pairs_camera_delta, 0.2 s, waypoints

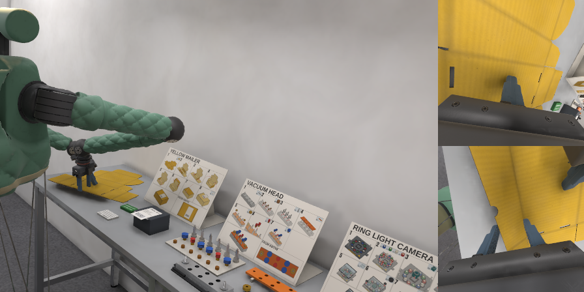R -680 205 2185, -6 94 33, 44 -27 86, 52. L -671 199 2336, 45 88 16, 82 -34 -47, 0. Base. Camera 1704, 11 -96 -25

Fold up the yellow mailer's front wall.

R: position x=+16 y=-23 z=+21 rotation rx=+1.0 ry=-0.1 rz=+0.9 grip=-32 | L: position x=-2 y=+15 z=+2 rotation rx=+0.1 ry=-0.2 rz=+0.9 grip=+1 | base forward=+0 left=+0 turn_left=+0.0
